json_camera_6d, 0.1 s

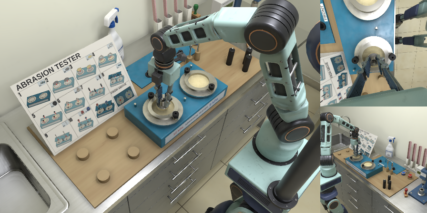R 12 -25 1133, -1 65 76, 81 45 -37, 23. Base. Camera 1002, 1 -65 -76
{"arm": {"position": [0.012, -0.025, 1.133], "rotation": [0.586, -0.616, 0.526, 0.810, 0.451, -0.375], "gripper": 0.023}, "base": [0.000, 0.000, 0.000]}

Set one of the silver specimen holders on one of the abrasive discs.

{"arm": {"position": [0.012, -0.022, 1.141], "rotation": [0.587, -0.615, 0.526, 0.810, 0.451, -0.375], "gripper": 0.000}, "base": [0.000, 0.000, 0.000]}
